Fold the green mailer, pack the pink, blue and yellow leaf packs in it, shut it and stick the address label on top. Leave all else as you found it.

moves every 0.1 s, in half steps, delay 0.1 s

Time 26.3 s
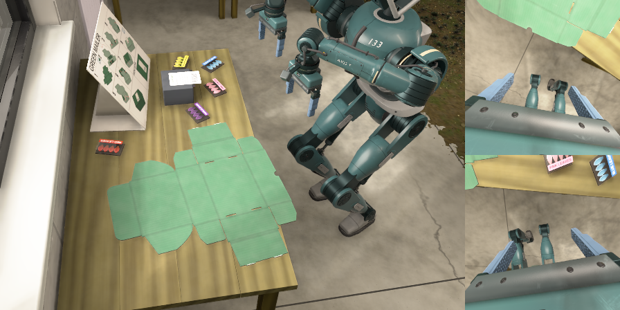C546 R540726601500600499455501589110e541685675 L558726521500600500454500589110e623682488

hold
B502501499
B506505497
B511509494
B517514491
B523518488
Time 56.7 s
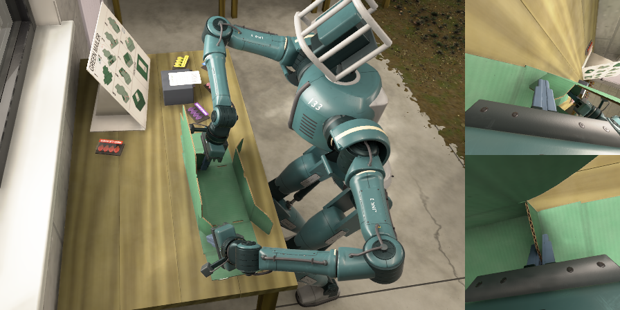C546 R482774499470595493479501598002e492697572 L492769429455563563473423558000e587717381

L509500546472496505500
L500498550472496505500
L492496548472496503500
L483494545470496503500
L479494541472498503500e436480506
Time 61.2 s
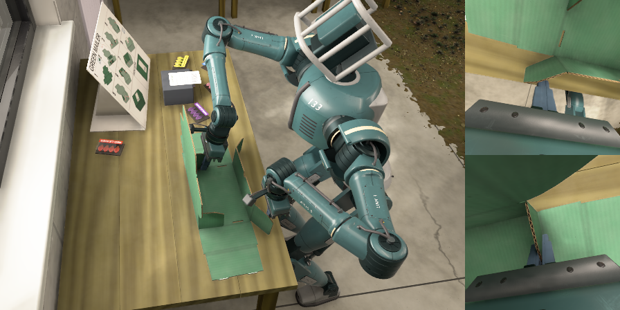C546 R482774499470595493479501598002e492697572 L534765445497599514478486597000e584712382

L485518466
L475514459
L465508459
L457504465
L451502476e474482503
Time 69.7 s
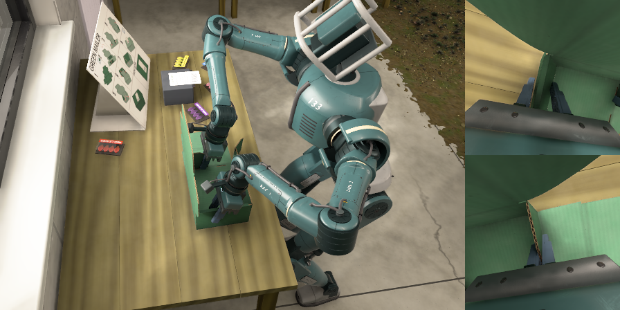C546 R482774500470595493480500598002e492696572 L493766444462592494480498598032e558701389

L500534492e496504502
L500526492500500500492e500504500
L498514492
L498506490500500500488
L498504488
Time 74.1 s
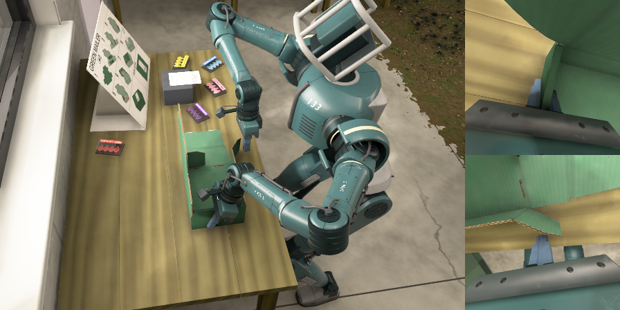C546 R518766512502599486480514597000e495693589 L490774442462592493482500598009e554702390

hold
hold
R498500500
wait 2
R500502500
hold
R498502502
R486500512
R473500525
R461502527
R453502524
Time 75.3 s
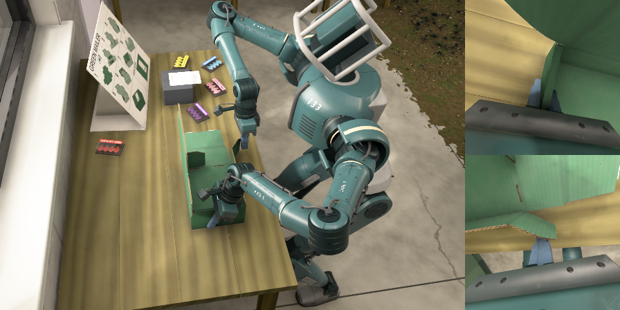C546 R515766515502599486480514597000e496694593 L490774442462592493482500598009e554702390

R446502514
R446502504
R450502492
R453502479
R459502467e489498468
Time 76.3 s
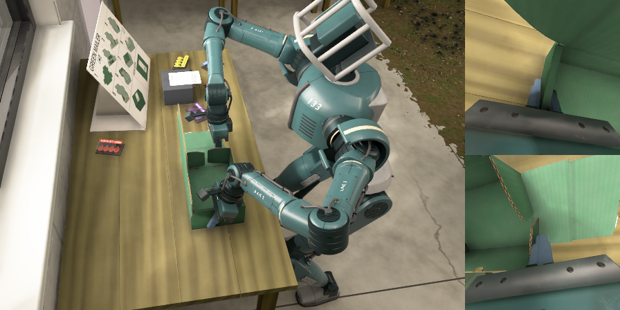C546 R495766506503599486480514597000e493697587 L490774442462592492481500598009e554702390

R515500458
R521502459
R525502465
R527502473
R525500481e503488476
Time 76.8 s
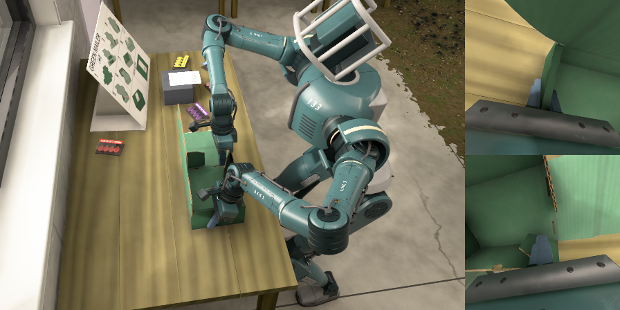C546 R499766495503599486480514597000e492697576 L490774442462592492481500598009e554702390

R524500487
R520500491
R514502496
hold
hold
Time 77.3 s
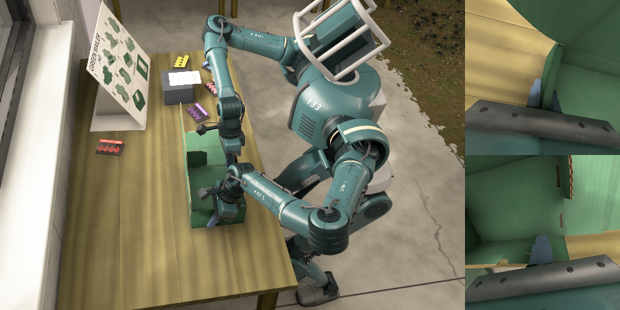C546 R504766493502599486480514597000e492695572 L490774443462592494484500599009e555702390

hold
R496486502
R486470506500500498500
R473448519502506500500
R463438531504514502500
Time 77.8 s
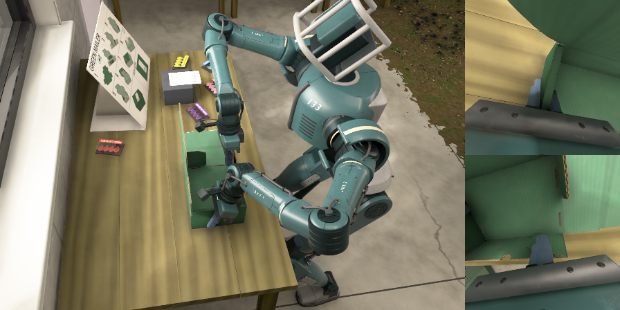C546 R503762493502599486481514597000e492694573 L490774443462592493482500598009e555702390

R460446549504522506500
R460462567504526508500
R461484587506524508500e520482575
R461504597506520508500e523496583
R461522599504516506500e523510583
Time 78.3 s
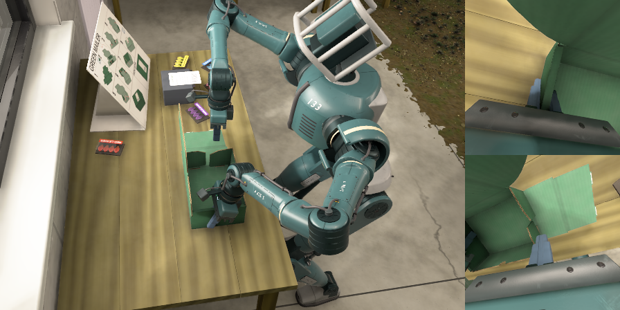C546 R492752511494599491500509600000e497688588 L490774443462592493482500598009e554702390

R461536595506516506500
R461546593506516506500
R461552591506516504500
R463554589506514504500
R467554581506514506500
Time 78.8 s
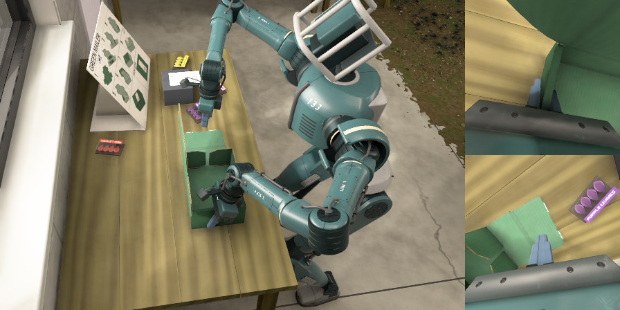C546 R482762537488599496515506599000e503694609 L490774443462592493482500598009e554702390

R478554555504510504500e513524528
R489552524e502516510
R494542506
R498526502
R498514500
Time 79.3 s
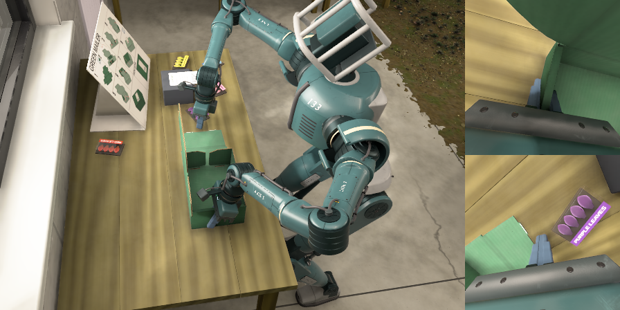C546 R478775547486599499520504598000e506700616 L490774443462592493482500598009e554702390

hold
hold
R492504488
R485502478502498500500
R487502476500496500500
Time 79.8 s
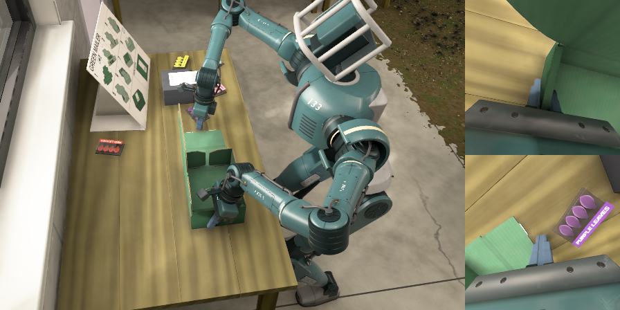C546 R477776546486599500520503598000e505700616 L490774443462592493482500598009e554702390

R493500482
R498494488
R500486490496500500500
R500476490486500498500
R502468486472500497500
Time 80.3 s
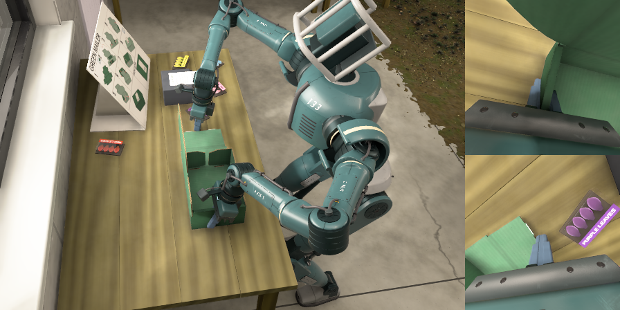C546 R476774544486599499519504598000e503700613 L490774442462592493482500598009e555702390

R503466480464500493500
R505464474462498493500
R505468466462498493500
R503476458460500493500
R498490452460500493500
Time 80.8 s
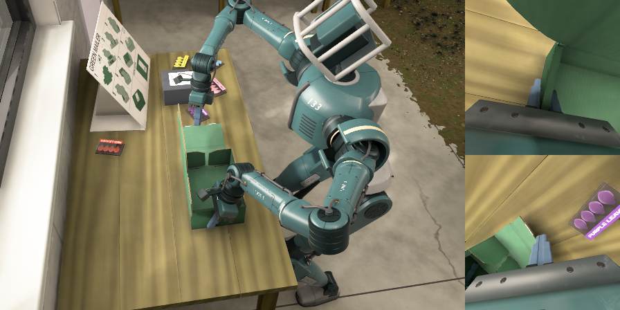C546 R476765539491594468520533592000e511703624 L490774442462592493481500598009e555702390

R493506454462500493500e504522508
R489518458466500495500
R487530464470500495500
R487540468478500497500
R491546468488500498500
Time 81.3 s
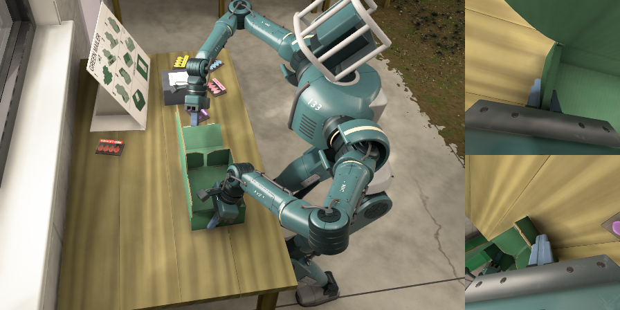C546 R474767530495580441522559578000e512710626 L490774442463592492480501598009e554702390

R497532462494498504500
R503510458500494510512
R503488458503494518500
R503454470501494528522
R503452466499494530500
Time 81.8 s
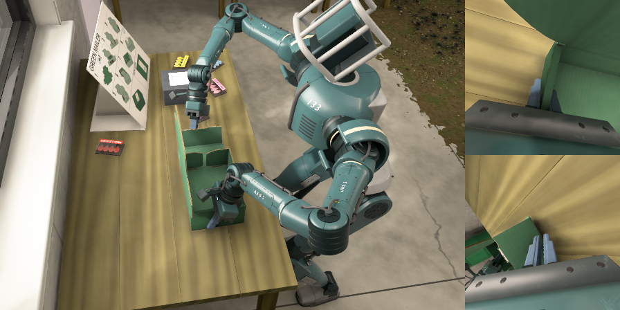C546 R473766523489577438513563576012e510712624 L490774442463592491480501598009e554702390

R505458456501494530512
R504466448507492528500
R504474444511492526511e466464447
R506482434511492520500e462462437
R506488430510494514509
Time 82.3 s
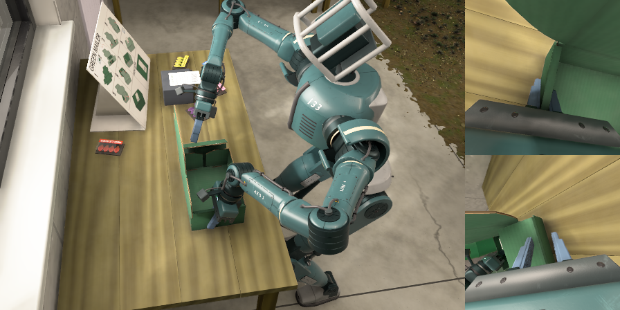C546 R475756510474575439491561579039e505704617 L490774442463592491480501598009e554702390

R502496440514498508500
R501502456520500505500
R501506472528500505500
R500514486534500505497
R498522496538502507500
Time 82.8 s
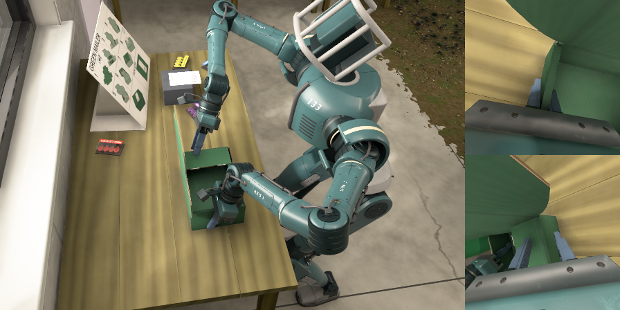C546 R477756498470583452485545588046e497697599 L490774442462592492480501598009e554702390

R498528500538502507492
R496530504538500507500
R496532508540500507495
R496532508538502505500
R496530508534502505500
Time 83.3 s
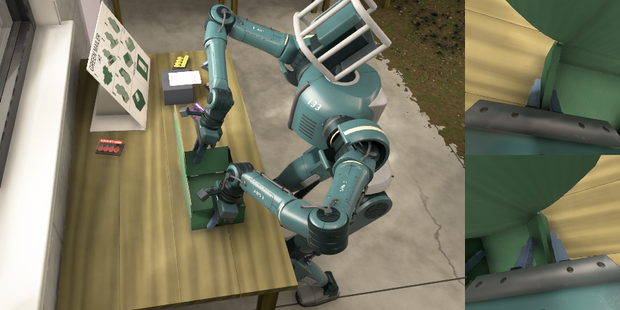C546 R477763497465592482484513598032e494691580 L490774442462592492480501598009e554702390

R496532508520500507500
R496534506508500508497e499500480
R498530506502500506500
R498520504500500502493
R498512504
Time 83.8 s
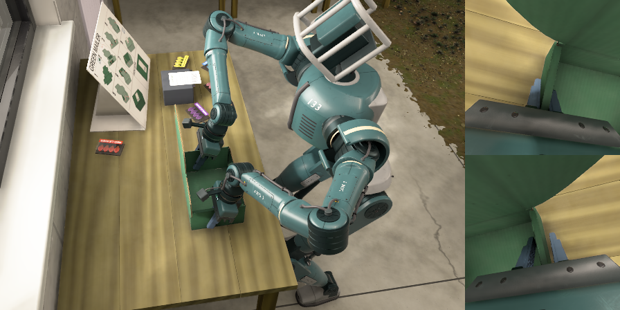C546 R476770499460591493484500599025e494691571 L490774442462592492481501598009e554702390

R498506506500502500487
R498502508
hold
R494500506
R494500506502500500495
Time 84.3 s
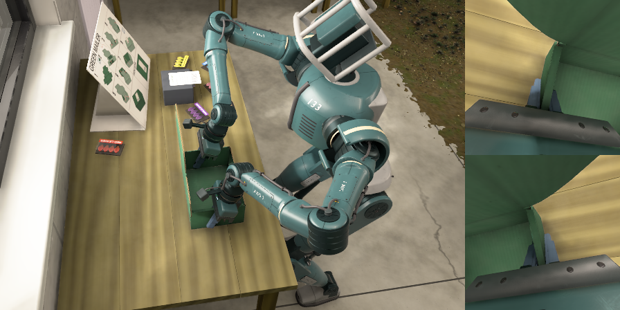C546 R477771499460591493484501599010e493691572 L490774443462592493482500598009e554702390

hold
hold
hold
hold
hold
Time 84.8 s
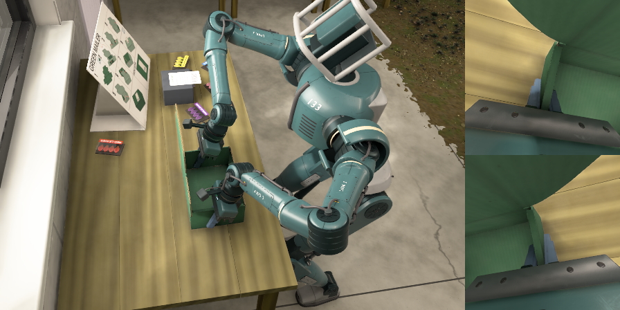C546 R477771499460591493483501599008e493691572 L490774443462592493481500598009e554702390

R496510502
R496520500
R496532500
R496542500502502500508
R496550500
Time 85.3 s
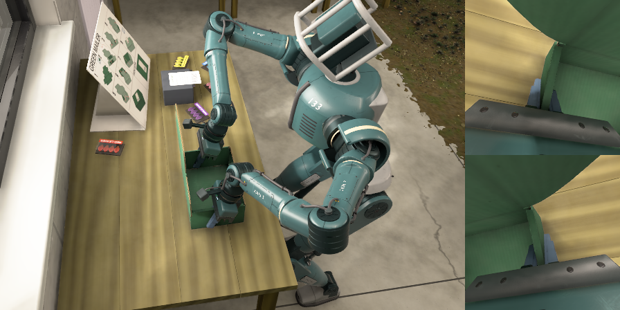C546 R477772499460591493483501599009e493692572 L490774443462592493481500598009e554702390

R496554500502502500500
hold
hold
hold
hold
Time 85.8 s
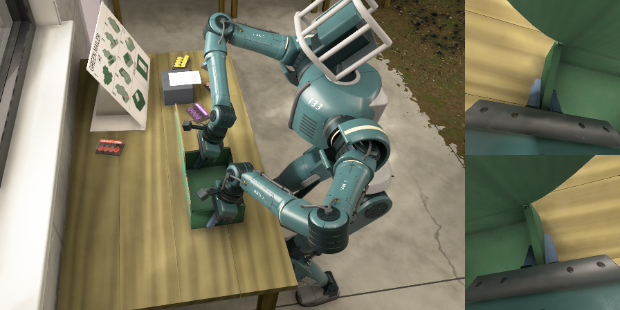C546 R477773499461592493483500599010e493693571 L490774443462592493481500598009e554702390

hold
R494532500500502504510 L496504496500498504510
R496516500500500502513 L498494496500500502516
R498490500502500498500 L500470496506502496500
R500460500502500496509 L502442496512504492515
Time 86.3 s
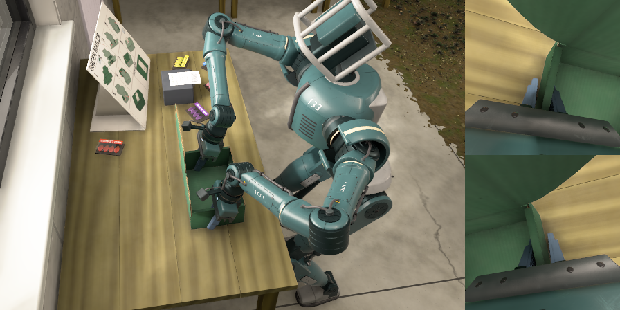C546 R477773499464593493483501599022e493693572 L490773442463593494482500598024e555702390

R510430500502502488500 L508420496518504487500
R520414503503502480509 L512414498522504485508
R524416507505502474500 L510422496524500485500
R522424515505504474506 L510436490521496483503e522486495
R517448543501508482500 L511456484521486483500
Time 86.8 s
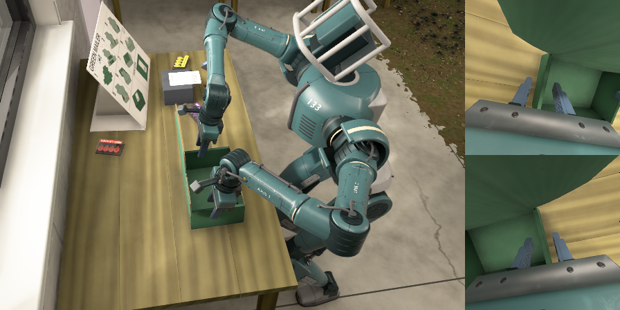C546 R481754501480598497485500599044e495687575 L492753441475596512483484597045e563699387

R510472576500514488505 L511474480521478483503
R505490598500520492500e521494589 L511486476521474483500
R501498606500522496505e527498597 L509488474519472483503
R504502610500522498500e533506601 L511490474519472483500
R504502610500520496505e539514599 L511490476519472483500
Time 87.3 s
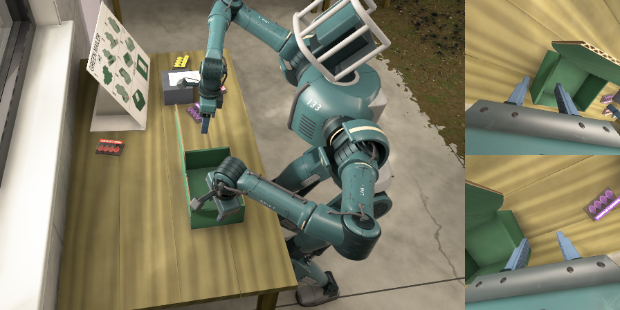C546 R483748523488599498500502600056e500685595 L495746435486595527459470586051e568700386

R502502612500522496500e545520597 L511490474522472485500
R502500610500522496505e551524592 L509488474522472485505
R502500612500522496500e559528590 L509488476521472483500
R502500612502522496505 L511488476519472483503
R502502612502522496500 L511488474519474483500
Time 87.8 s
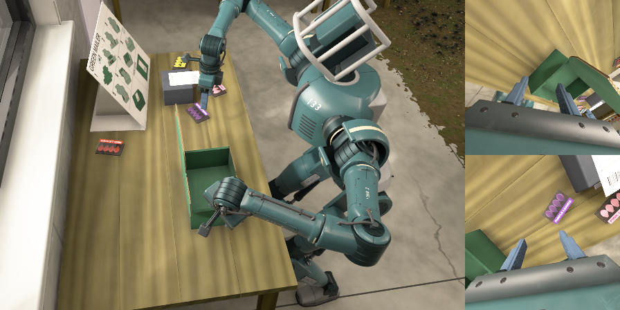C546 R484748554491600499520502598070e514690622 L498743428491590543434463565059e573703384

R502500610500522498505 L509488474521472483500
R504500610500520496500 L507490476521472483500
R502500612502522496505 L505490476520472485504
R502500610502522496500 L497488478520474485500
R502500612500522498505 L487488480521474483500
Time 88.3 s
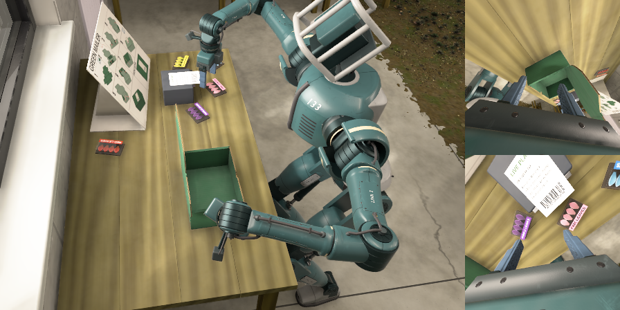C546 R485748583494600500540502592081e532703640 L500739421490582557415464538063e578706383

R502500612500522498500 L473488483521472483500
R500500612502522496505 L464490485519472483500
R500500610502522496500 L454490489520472485500
R500502610500522496505 L446490492520472485500
R501506608500520498500 L440490492521472483500e454488511
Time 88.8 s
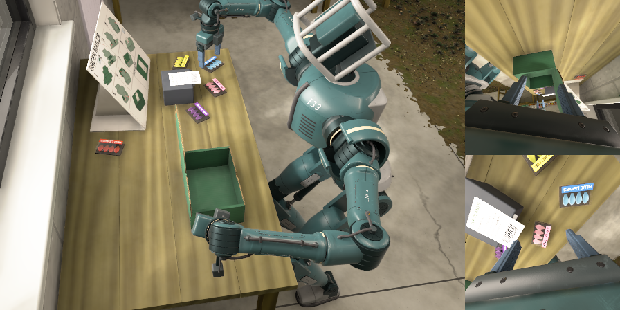C546 R485748613497600500557501582095e548715647 L491736417486571569404473508063e574706383

R501518602502518498507 L438490494521472483500e454486513
R503542588502516498500e526530503 L438490494522472485500e458494513
R502564568500514498503 L440490494520472485500e456510511
R502564548500510498500 L440490494520474485500e454522511
R503552532502506498500 L444490494520474485500e458522511
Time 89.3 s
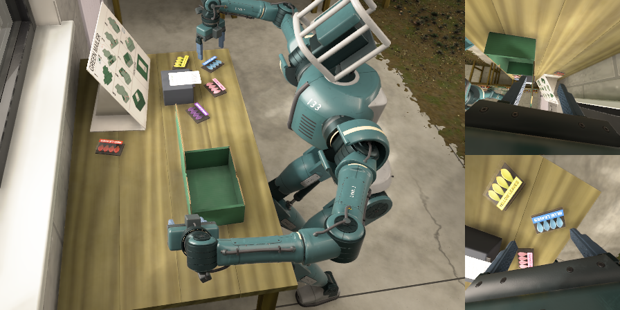C546 R486759636500600499569501572106e557723648 L475733416477559577403490479063e562704387

R501528516 L466494495514484492500
L488498498
hold
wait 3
L502500500
R502498500 L504498500
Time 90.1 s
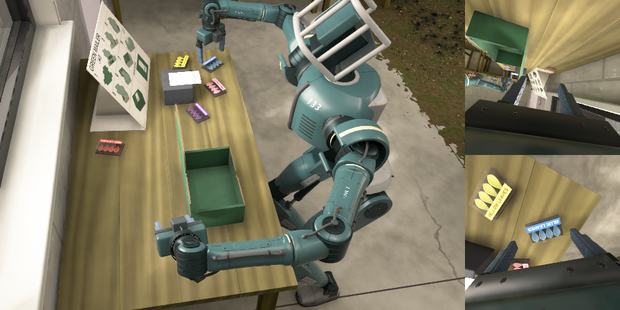C546 R486764639500600500571500571106e559724649 L468732415472555579405497469063e556707388

L504498500
hold
hold
R502514504500496500500 L485498523504494496500e494508502
R504530506500490500497 L473498545506492494500e486516504
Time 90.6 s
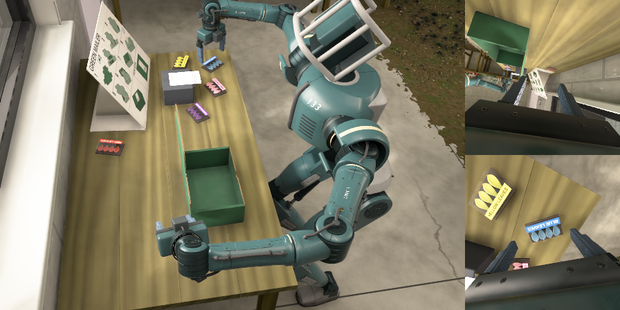C546 R487764639500600500571500571106e559724649 L469732415472555579405497469063e557707388

R506540508500490500500 L476500551504494496500e490516504
R504542504500492500500 L487500542e494518500
R504536502 L495498524e498512500
R502528502
R500518500
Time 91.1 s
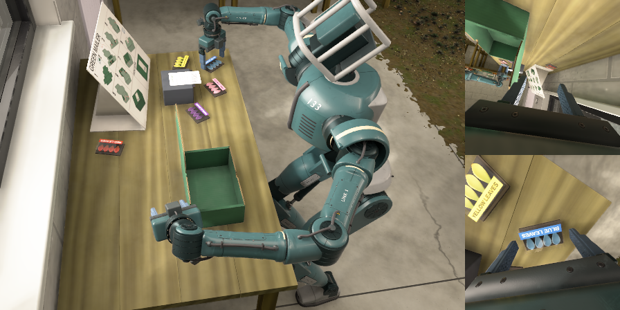C546 R488773641500600500565500576103e561726649 L464731425470553579406500465063e554711389

hold
hold
R500498500500500500472
hold
R500500500
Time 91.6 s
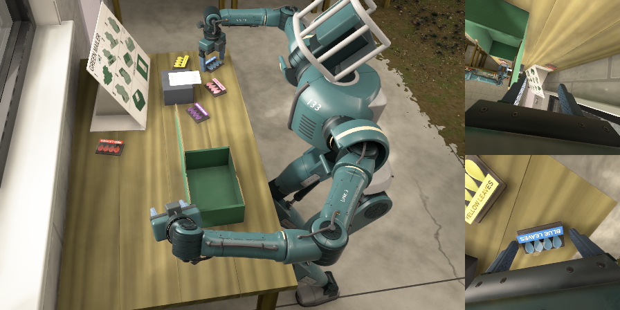C546 R488775641500600500566500576100e562726649 L464731425470553579406500465063e554711389

hold
hold
hold
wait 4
R500498500
R500492500
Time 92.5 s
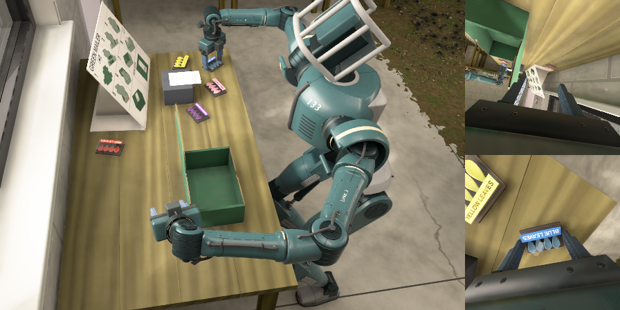C546 R488775641500600500565500576075e562726649 L464731425470553579406500465063e554711389

R500484500
R500468500
R500458500
R498470500
R500490500
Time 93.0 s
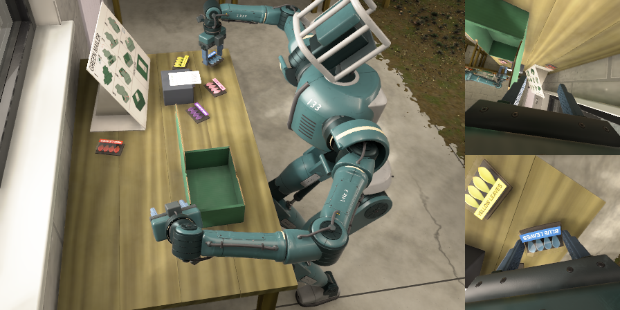C546 R488768641500600500565500576075e561726649 L464731425470553579406500465063e554711389

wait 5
R500502500
hold
hold
hold
R494482488
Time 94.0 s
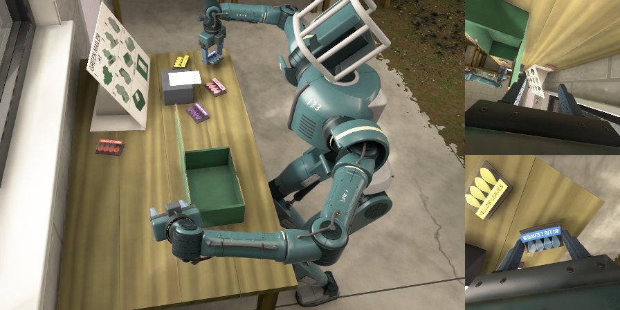C546 R488768641500600500565500576075e561725649 L464731425470553579406500465063e554711389

R485460472
R477438455500502500500
R474426441500504500500
R480434427500506500500
R487450414500506500500
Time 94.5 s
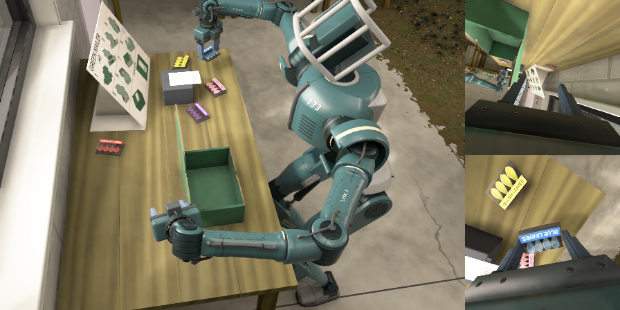C546 R484756632500600500567500575075e554720648 L464731425470553579406500465063e554711389

R495472404500508500500
R503490396498512502500
R507498392498512502500e466468485
R508500388500512500500
R508498388500512500500
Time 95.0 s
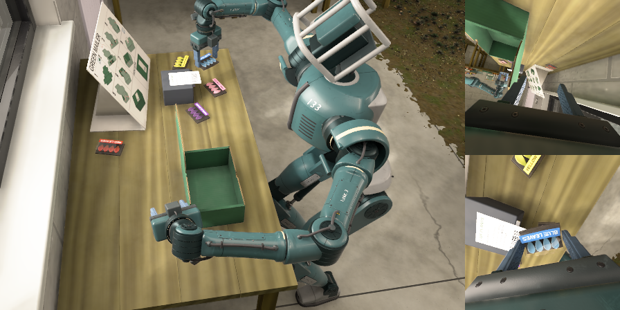C546 R483749606500600500573500569075e543712646 L464731425470553579406500465063e554711389

R508502388498512500500
R508500388498512500500e439454462
R508500388498514500500e436450454
R506500388498514500500e436448446 L500500500
R506500388498512500500e434450436
